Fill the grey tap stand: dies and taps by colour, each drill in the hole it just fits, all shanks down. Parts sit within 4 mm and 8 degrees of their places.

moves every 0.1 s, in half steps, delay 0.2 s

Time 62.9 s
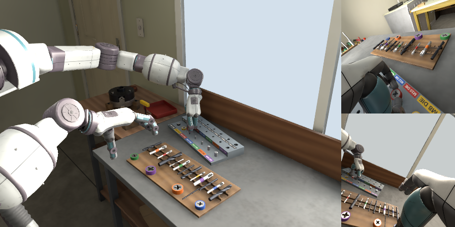C526 R463626469527592530583463542119t521486652i530630654m506630654e371611343 L515686591490599495492504600011t524464633i526422635m509444579e417603631

hold
L499502502
L499504502497500501500
hold
L500504500496500503500
L500504500496500503500
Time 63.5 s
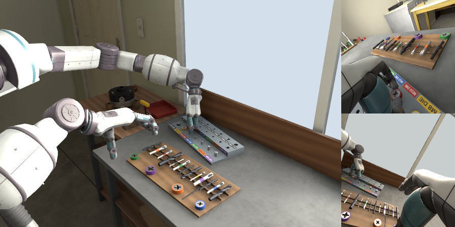C526 R463626469526592530583463542119t521486652i530630654m506630654e371611343 L515687591490599494492505600011t524464633i526422635m509444579e418603631

L498506499
L499506502
L499506502
L500508500
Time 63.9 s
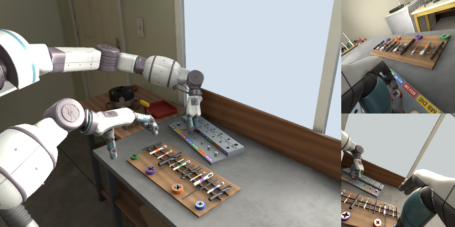C526 R463626469526592530583463542119t521486652i530630654m506630654e371611343 L515688591489599493492507599011t524464633i526422635m509444579e418605630

L500508500
L500508500
L500508500
L500508500
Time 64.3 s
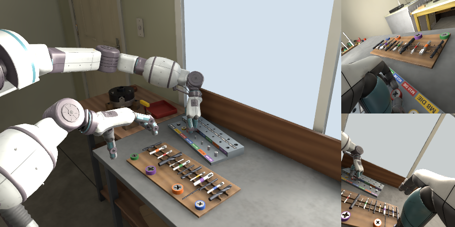C526 R463626469526592530583463542119t521486652i530630654m506630654e371611343 L515689591489599493491506599011t524464633i526422635m509444579e418606630

L500508500
L500508500
L500508500
hold
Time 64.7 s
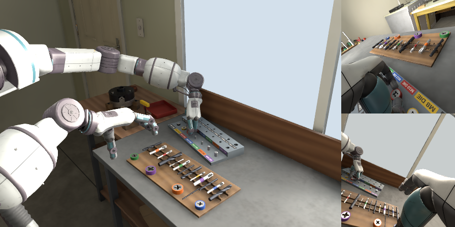C526 R463626469526592530583463542119t521486652i530630654m506630654e371611343 L515691591489599493491507599011t524464633i526422635m509444579e418607629

hold
L500500500
hold
Lt501496499i501505498
Lt500499500i500501500
Lt500501500i500499500
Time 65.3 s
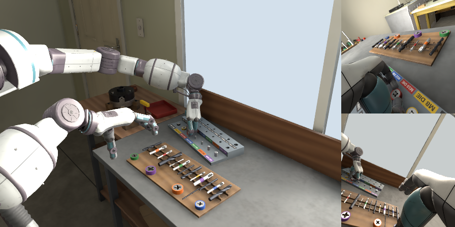C526 R463626469526592530583463542119t521486652i530630654m506630654e371611343 L515692591489599493491506599011t524464633i526422635m509444579e418607629

hold
Lt500501499i500499499
Lt500502500
Lt500506501i500496499
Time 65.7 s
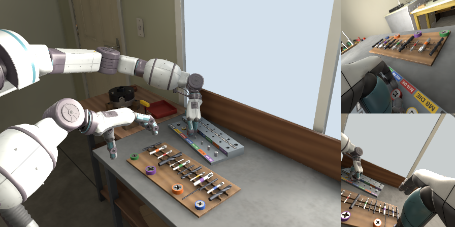C526 R463626469526592530583463542119t521486652i530630654m506630654e371611343 L515692591489599493492506599013t524466633i526420636m509444579e418607629

Lt500506501i499493500m500501506
Lt500503500i499495500m500500507
Lm500500507
L500490500t500499499m500500507
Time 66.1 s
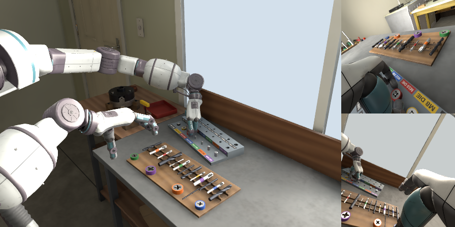C526 R463626469526592530583463542119t521486652i530630654m506630654e371611343 L515692591489599493492506599021t524471634i525415635m509445583e418607629

L500470500t500499500m500500506
L500448500t500499500m500501506
L500434500t500498500
L499432502
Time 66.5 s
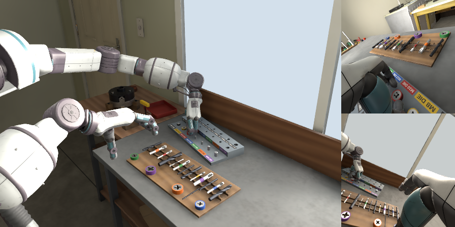C526 R463626469526592530583463542119t521486652i530630654m506630654e371611343 L515688591489599493492506599020t524470633i525414635m509445590e418604630

L500444500t500499500
L500462500
hold
L500496500
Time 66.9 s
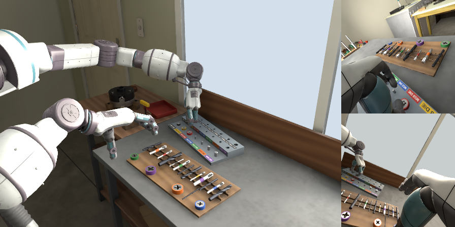C526 R463626469527592530583463542119t521486652i530630654m506630654e371611342 L515675591489599493491506599018t524469633i525414635m509446593e416598633

hold
hold
Lt500501501i500499502
Lt501506508i498491511
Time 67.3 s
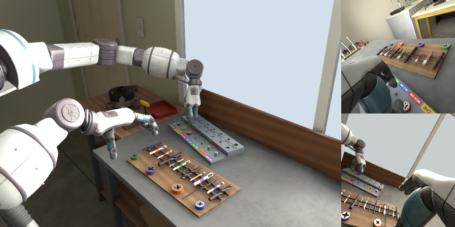C526 R463626469526592530583463542119t521486652i530630654m506630654e371611343 L515674591489599493492506599018t524469633i525414635m509446593e416598633

Lt500521518i496475518
Lt501532519i497467516
Lt499535511i499471507
Lt498526502i500480500
Lt497514498
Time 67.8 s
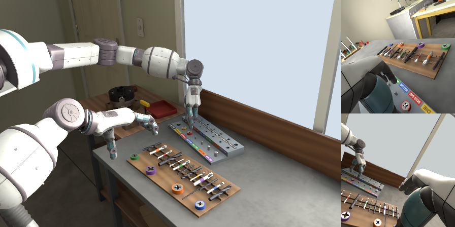C526 R463626469526592530583463542119t521486652i530630654m506630654e371611343 L515674591489599493492506599072t524504654i522378654m509446593e416598633

hold
hold
L501500476498498504500t499496501i500507502
L502498447497496505500t499492501i500511502
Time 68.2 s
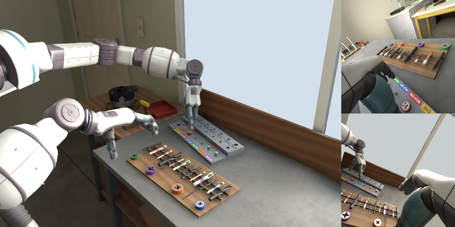C526 R463626469526592530583463542119t521486652i530630654m506630654e371611343 L515674591489599493492506599085t522513652i521370653m509446593e416598633

L504498415496492509500t500489501i500513501e513518487
L506496394496488512500t500488500i500512500
L504496375498484513500t500489500i500510500
L502496365498482513500t500489500i500510500
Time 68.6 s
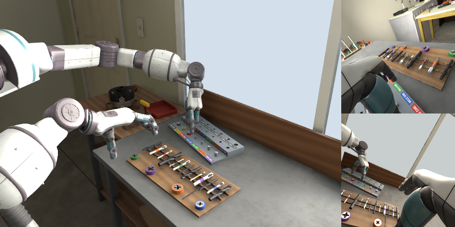C526 R463626469526592529583463542119t521486652i530630654m506630654e371611343 L516674576483598490486508599066t522502653i522385654m509446593e419601630

L504494361500480509500t500489500i500511500
L504494361501478507500t500488500i500511500e523522476
L502494360503474504500t500489500i500511500
L502494360505472503500t500490500i500511500
